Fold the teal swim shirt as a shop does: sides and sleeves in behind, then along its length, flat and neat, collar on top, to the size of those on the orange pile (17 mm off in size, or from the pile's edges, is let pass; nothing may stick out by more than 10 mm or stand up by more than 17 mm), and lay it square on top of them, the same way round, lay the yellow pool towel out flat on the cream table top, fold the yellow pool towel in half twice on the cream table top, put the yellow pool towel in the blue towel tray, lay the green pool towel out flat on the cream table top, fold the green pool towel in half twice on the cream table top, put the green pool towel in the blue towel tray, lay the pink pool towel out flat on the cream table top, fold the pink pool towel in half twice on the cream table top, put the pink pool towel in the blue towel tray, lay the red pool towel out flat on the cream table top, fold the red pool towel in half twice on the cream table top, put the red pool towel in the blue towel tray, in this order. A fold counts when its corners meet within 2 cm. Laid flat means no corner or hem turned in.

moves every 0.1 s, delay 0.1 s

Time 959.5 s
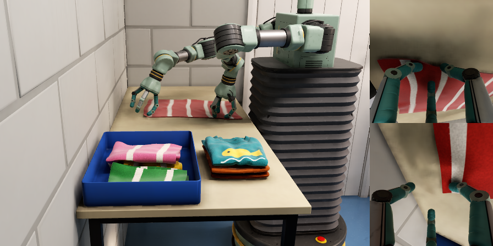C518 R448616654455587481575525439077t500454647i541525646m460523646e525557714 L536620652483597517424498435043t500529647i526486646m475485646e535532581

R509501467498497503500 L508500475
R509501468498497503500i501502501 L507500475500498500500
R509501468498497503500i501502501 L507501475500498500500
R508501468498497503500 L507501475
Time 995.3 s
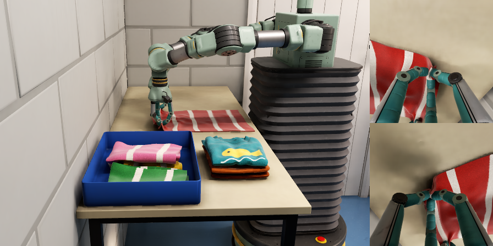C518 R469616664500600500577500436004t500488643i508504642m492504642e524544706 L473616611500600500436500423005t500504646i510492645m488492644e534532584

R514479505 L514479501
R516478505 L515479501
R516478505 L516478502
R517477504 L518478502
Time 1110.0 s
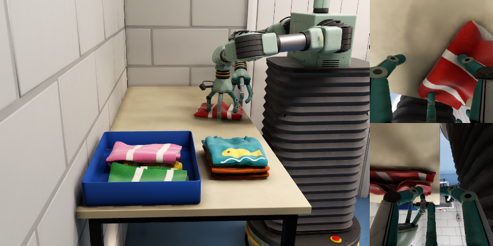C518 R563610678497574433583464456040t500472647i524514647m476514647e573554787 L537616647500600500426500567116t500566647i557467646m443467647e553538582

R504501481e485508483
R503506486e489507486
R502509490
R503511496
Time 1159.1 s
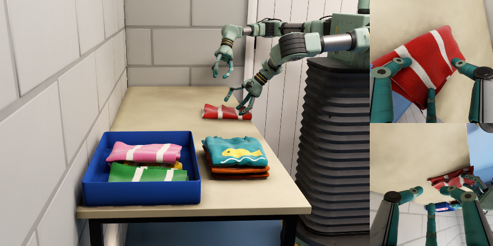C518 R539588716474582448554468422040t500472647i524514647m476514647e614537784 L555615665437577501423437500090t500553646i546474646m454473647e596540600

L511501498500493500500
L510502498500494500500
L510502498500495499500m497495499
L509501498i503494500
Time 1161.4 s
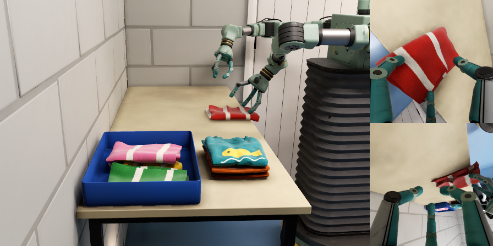C518 R539588716474582448554468422040t500472647i524514647m476514647e614537784 L562609664437578494423437494110t500558646i557464646m446467646e595530606

L527497502i495506500m504504500e500491510
L530500501i496504500e500497510
L531504502e500502513
L530508502
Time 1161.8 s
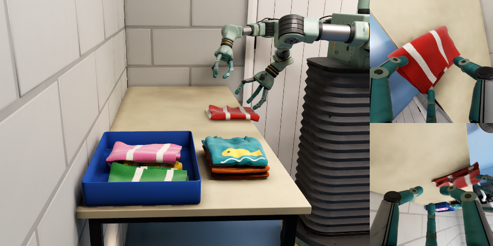C518 R539588716474582448554468422040t500472647i524514647m476514647e614537785 L569607665437577494423437494102t500558646i551470646m449470646e596525609

L526512501
L522517501e499509514
L518523501e500508520
L514527500e501506524
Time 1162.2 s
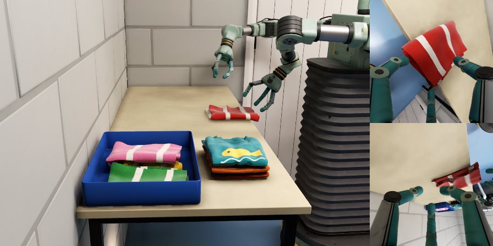C518 R539588716474582448554468422040t500472647i524514647m476514647e614537784 L577611666437577494423437494101t500558646i550471646m449470646e595527613

L508530500e501509521
L503529499e501510517
L497525499e501510513
L494520498e500508506
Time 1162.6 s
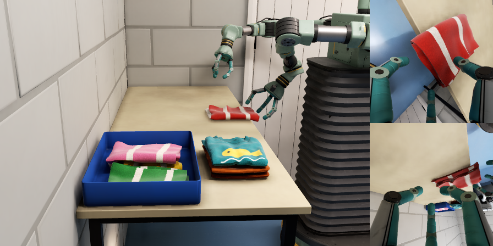C518 R539588716474582448554468422040t500472647i524514647m476514647e614537784 L580620666437577494423437494101t500558646i550471646m449470646e596529620

L490513498
L488507498
L486504498
L486501498
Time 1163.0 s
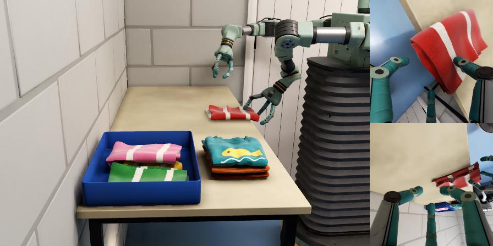C518 R539588716474582448554468422040t500472647i524514647m476514647e614537784 L577626666437578494423437494101t500558646i550471646m449470646e596531622

hold
L495499499
hold
hold
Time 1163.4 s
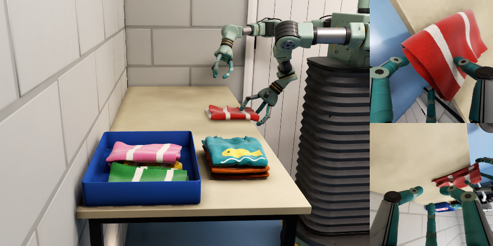C518 R539588716474582448554468422040t500472647i524514647m476514647e614537784 L573626665437578494423437494101t500558646i550471646m449470646e596532620

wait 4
L501499499
hold
hold
L500498499t500498500i495503500m505503500
L499497499
L498496499t500497500i495503500
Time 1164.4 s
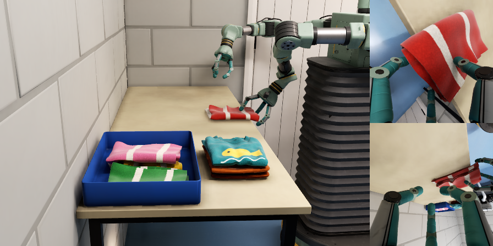C518 R539588716474582448554468422040t500472647i524514647m476514647e614537784 L573626665437578494423437494097t500557646i548472646m451472646e596532620

L498496499t500497500i495503500m505503500
L499496499t500497500i495503500m504503500
L499496499t500497500m504503500
L499496499t500496500i496503500m504503500
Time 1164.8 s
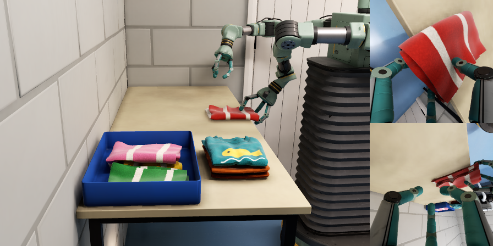C518 R539588716474582448554468422040t500472647i524514647m476514647e614537784 L572626665437578494423437494086t500554646i542475646m457475646e596531620

L498496499t500496500i496503500m504503500
Lt500495500i496503500m504502500
L498496499t500495500i496502500m504502500
Lt500495500i496502500m504502500
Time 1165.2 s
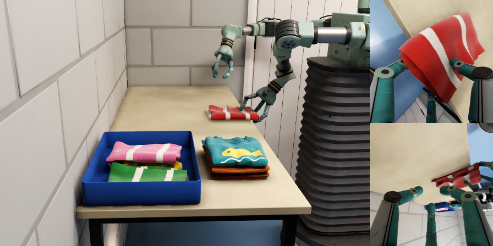C518 R539588716474582448554468422040t500472647i524514647m476514647e614537784 L571625665437578494423437494076t500549646i538478646m461478646e596531619

L500496499t500495500i496502500m504502500
L501496499t500495500i496502500m504502500
L501496499t500495500i496502500m504502500
L501496499t500495500i496502500m504503500
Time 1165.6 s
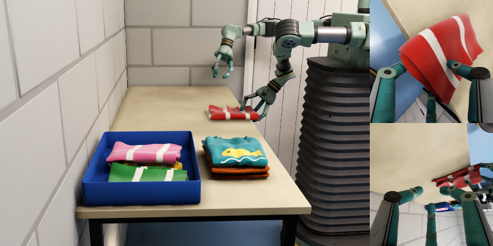C518 R539588716474582448554468422040t500472647i524514647m476514647e614537784 L571624665437578494423437494066t500543646i534480646m465480646e596530619

L501496500t500495500i496502500m504503500
L501496500t500495500i496502500m504503500
L501496500t500495500i496502500m504502500
L501496499t500495500i496503500m504502500
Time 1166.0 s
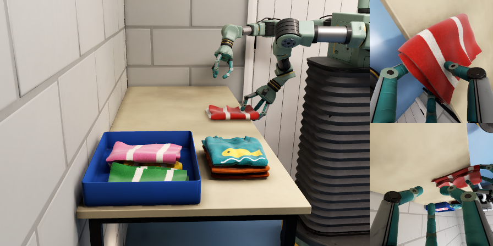C518 R539588716474582448554468422040t500472647i524514647m476514647e614537784 L571623665437578494423437494056t500537647i530482646m469483647e596529619

L501496499t500495500m504502500
Lt500495500i496503500m504502500
L501497499t500495500i496502500m504502500
L501497499t500495500i496502500m504502500
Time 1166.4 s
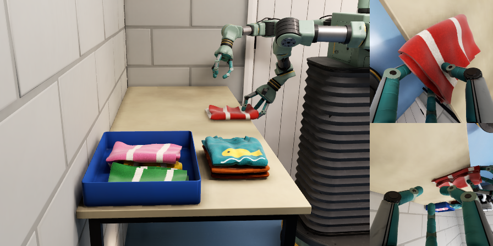C518 R539588716474582448554468422040t500472647i524514647m476514647e614537784 L571622665437578494423437494045t500531647i526485646m474485647e596529619

L501496499t500495500i496502500m504503500
L502496499t500495500i496502500m504503500
L502496499t500495500i496502500m504503500
L502496499t500495500i496502500m504503500
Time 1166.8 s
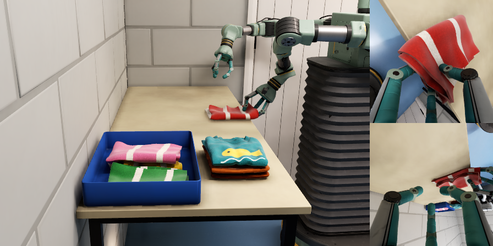C518 R539588716474582448554468422040t500472647i524514647m476514647e614537784 L571622665437578494423437494035t500526647i522487646m478487647e596528619

L501496499t500494500i496503500m505503500
L501496499t500494500i496503500m505503500
Lt500494500i496503500m505503500
L501497499t500493499i496503500m505503500
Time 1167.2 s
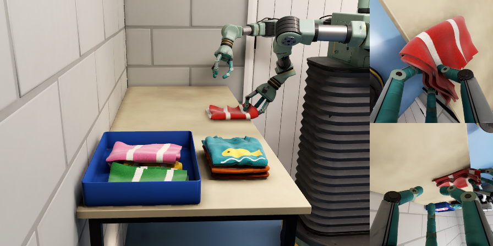C518 R539588716474582448554468422040t500472647i524514647m476514647e614537784 L571621665437578494423437494026t500521647i518489647m482490647e596527618

Lt500493499i495503500m506503500
Lt500492499i495503500m506503499
Lt500497499i494504499m507504499
Li493504499m507505499
Li493505498m503502498
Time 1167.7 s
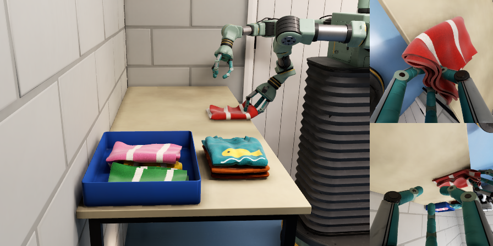C518 R539588716474582448554468422040t500472647i524514647m476514647e614537784 L571620665437578494423437494019t500517648i515491648m485491648e596527618

Li493505498m502502498
Li492505498
Lt500490496i490506495m511507495
Lt500484493i483510489m519512490
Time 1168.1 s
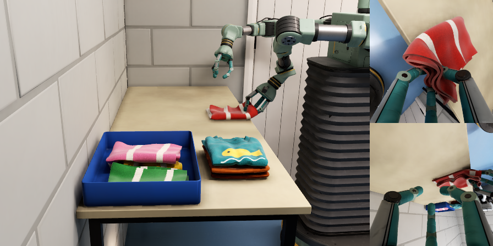C518 R539588716474582448554468422040t500472647i524514647m476514647e614537784 L571620665437578494423437494017t500519648i512493648m486491648e596527618

Lt500479489i477513483m525515484
Lt500480490i478513484m523513485
hold
hold
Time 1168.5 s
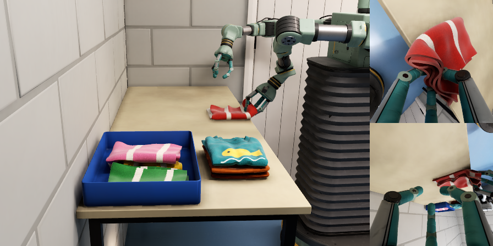C518 R539588716474582448554468422040t500472647i524514647m476514647e614537784 L571620665437577494423437494011t500517647i510494647m490494647e596527618

hold
L500494500500500499500
L499489499
L497484499
L497481499500500499500
L496478499e502482495
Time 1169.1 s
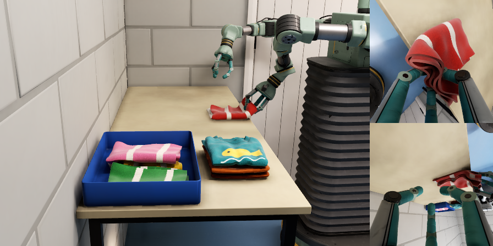C518 R539588716474582448554468422040t500472647i524514647m476514647e614537784 L570618665438578494422437494011t500516647i510494647m490494646e596525617

L494475499501500499500
L493473499
L492471499501500498500
R501498499 L490470498
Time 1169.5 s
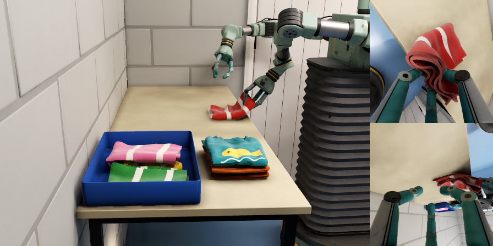C518 R539588716474582448554468422040t500472647i524514647m476514647e614537784 L568611665438579495422438493011t500516647i510494647m490494646e596519615

L489469498500500498500
L487468498500500498500
L485467497500500498500
L481467497500500498500
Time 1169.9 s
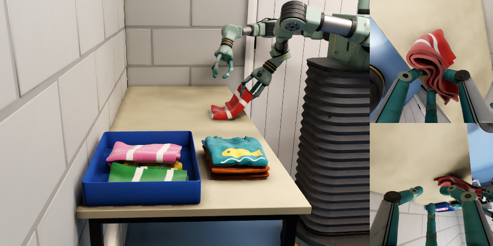C518 R539588716474582448554468422040t500472647i524514647m476514647e614537784 L565602665440580495420440493011t500516647i510494647m490494646e598513611

L479466496500500498500
L476466496500500498500e505482490
L475465495500500498500e505483491
L473465494501500498500e505484492
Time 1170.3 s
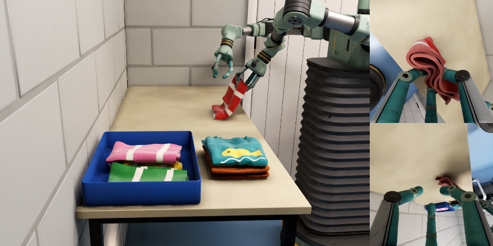C518 R539588716474582448554468422040t500472647i524514647m476514647e614537784 L558592664442582495419442493011t500516647i510494647m490494646e599507607

L473465494501500498500e505487492
L473464493501500498500
L472463492500500498500m521513486
L471462489500500498500
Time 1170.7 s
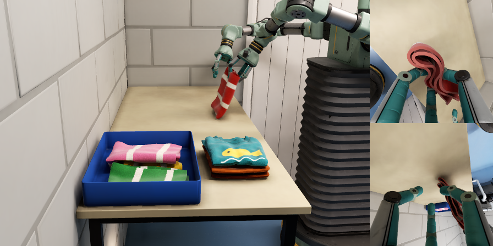C518 R539588716474582448554468422040t500472647i524514647m476514647e614537784 L549582662444583495417444493011t500516647i510494647m490494646e601501605

L471462487500500498500
L471463484500500498500
L472464482501500498500
L473467480501500498500
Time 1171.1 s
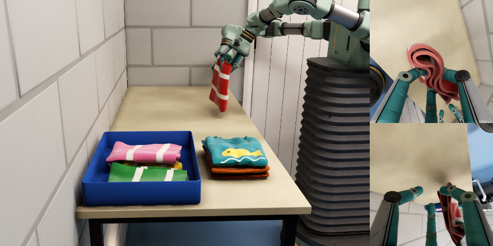C518 R539588716474582448554468422040t500472647i524514647m476514647e614537784 L540570659447584495416446493011t500516647i510494647m490494646e603498602

L474471478500500498500
L476476475500500498500
L478478472500500498500
L480481467
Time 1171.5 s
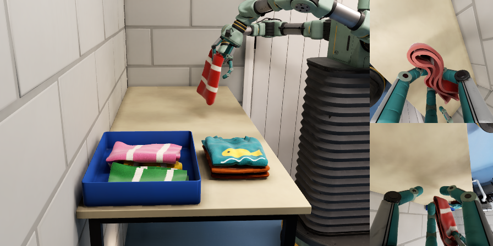C518 R539588716474582448554468422040t500472647i524514647m476514647e614537785 L531561653449586495414449493011t500516647i510494647m490494646e604496600

L481483463500500499500
L483485459500500499500
L485487457500500499500
L488489458500500499500
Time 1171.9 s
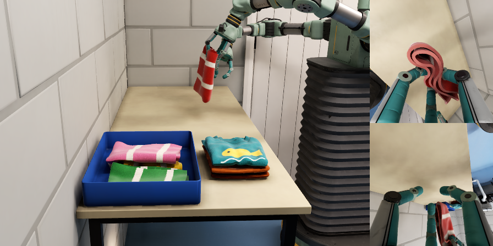C518 R539588716474582448554468422040t500472647i524514647m476514647e614537785 L524556642450587495414450492011t500516647i510494647m490494646e604496596

L490491459500500499500
L493494461500500499500
L494495462
L495496464500500499500
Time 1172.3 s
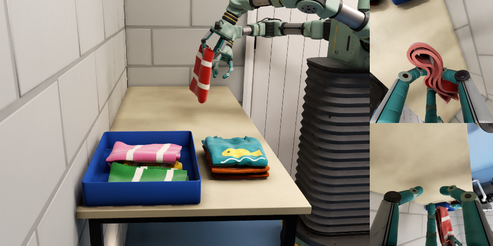C518 R539588716474582448554468422040t500472647i524514647m476514647e614537785 L520553629452587496413451492011t500516647i510494647m490494646e606497589

L495496465
L497497466500500499500
L498497468
L499497470
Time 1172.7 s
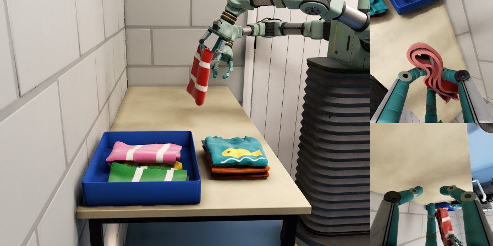C518 R539588716474582448554468422040t500472647i524514647m476514647e614537785 L518552618453588496412452492011t500516647i510494647m490494646e607498583

L499497471
L500498474
L501498475
L501498479500500499500
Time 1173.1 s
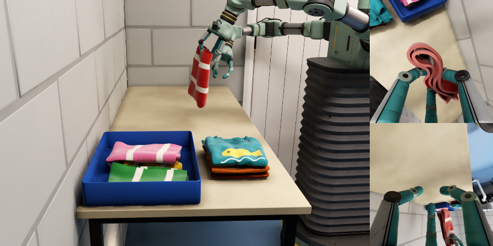C518 R539588716474582448554468422040t500472647i524514647m476514647e614537785 L517552609453588496412453492011t500516647i510494647m490494646e608499579

L502498482
L502498487
L502499493
hold
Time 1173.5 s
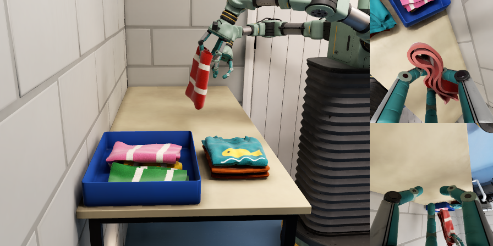C518 R539588716474582448554468422040t500472647i524514647m476514647e614537785 L517552603454589496412453492011t500516647i510494647m490494646e609499576

hold
hold
hold
hold
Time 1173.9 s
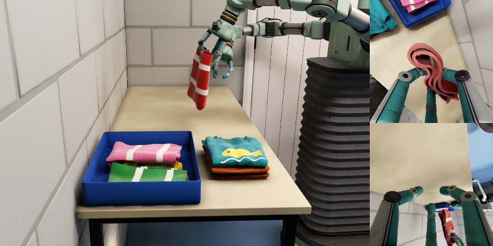C518 R539588716474582448554468422040t500472647i524514647m476514647e614537785 L517552603454589496412454492011t500516647i510494647m490494646e609499576

hold
hold
hold
hold
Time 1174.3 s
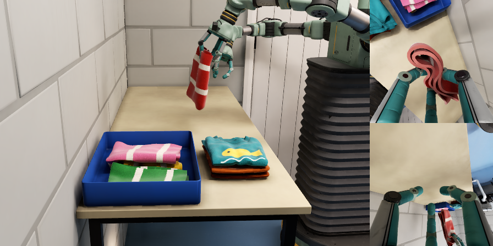C518 R539588716474582448554468422040t500472647i524514647m476514647e614537785 L517552603454589496412454492011t500516647i510494647m490494646e609499576

hold
hold
hold
hold
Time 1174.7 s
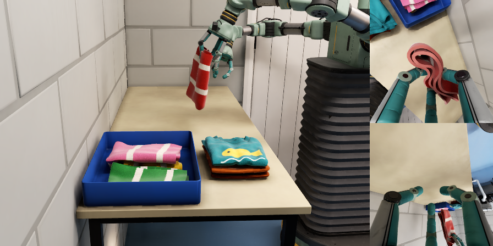C518 R539588716474582448554468422040t500472647i524514647m476514647e614537785 L517552603454589496412454492011t500516647i510494647m490494646e609499576

hold
hold
hold
hold
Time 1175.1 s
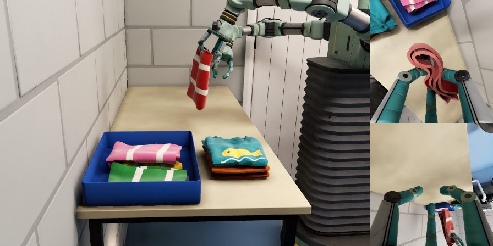C518 R539588716474582448554468422040t500472647i524514647m476514647e614537785 L517552603454589496412454492011t500516647i510494647m490494646e609499576

hold
hold
hold
hold
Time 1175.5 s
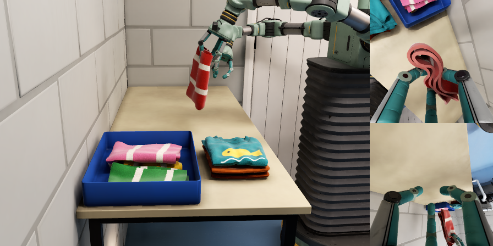C518 R539588716474582448554468422040t500472647i524514647m476514647e614537785 L517552603454589496412454492011t500516647i510494647m490494646e609499576

hold
hold
hold
B501502500
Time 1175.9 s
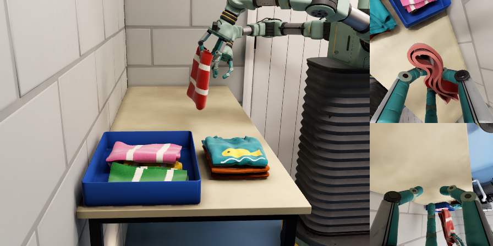C518 R539588716474582448554468422040t500472647i524514647m476514647e614537785 L517552603454589496412454492011t500516647i510494647m490494646e609499576

B505508500
B509515500
B514522499
B518529499
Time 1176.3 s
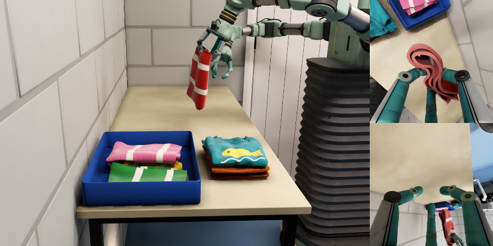C518 R537588712474581448554468422040t500472647i524514647m476514647e612537781 L515551599454588495412453493011t500516647i510493647m490494646e607499572

B522536500
B525541500
B528546499
B531551499
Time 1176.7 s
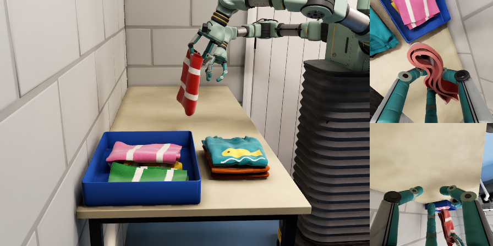C518 R529588695474582449554468422040t500472647i524514647m476514647e605537766 L506552582454589496412454493011t500516647i510493647m490494646e600500557

B533555499
B535558499
B537560499
B538561499
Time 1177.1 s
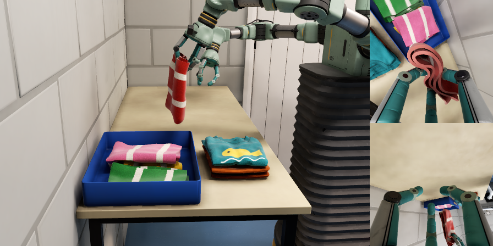C518 R517588671474582449554468422040t500472647i524514647m476514647e593537742 L494552558454589496412454493011t500516647i510493647m490494646e587500534

B538561499
B537561499
B536560500
B535558500
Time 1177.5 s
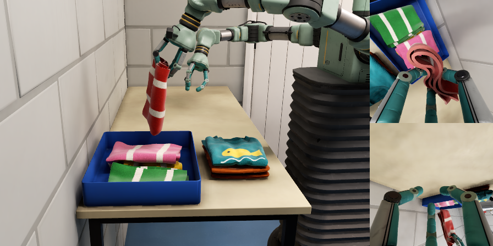C518 R503588644474582449554468422040t500472647i524514647m476514647e580537715 L479552531454589496412454493011t500516647i510493647m490494646e573499507

B534555499
B531551499
B528546499
B525540499
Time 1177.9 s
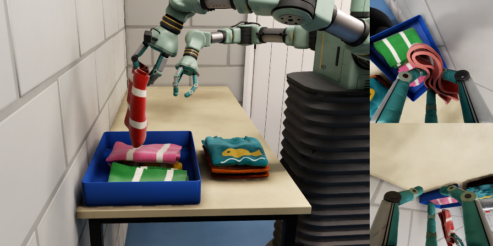C518 R491588620474582449553468422040t500472647i524514647m476514647e568537691 L467552506454589496412454493011t500516647i510493647m490494646e561499482

R502498502500500501500 B522535499
B517529500
B513522500
B509515500
